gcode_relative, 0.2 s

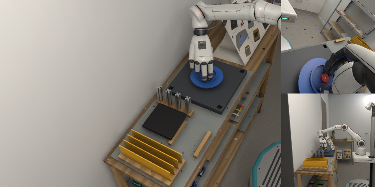R 629 68 87, -1 0 -100, -51 86 0, 35, tips 21 38 176, 34 94 177, 9 95 178, -14 57 93, -30 56 84. Base. Camera 158 1031 1159, 47 -48 -74, -81 -57 -15

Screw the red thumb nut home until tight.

G91 G1 X-0.2 Y0.4 Z-3.7 A0.0 B0.0 C0.0 S30.4
M100 (thumb) -0.1 3.3 0.0
M100 (index) -1.0 -2.0 0.0
M100 (middle) 0.0 -3.7 0.3
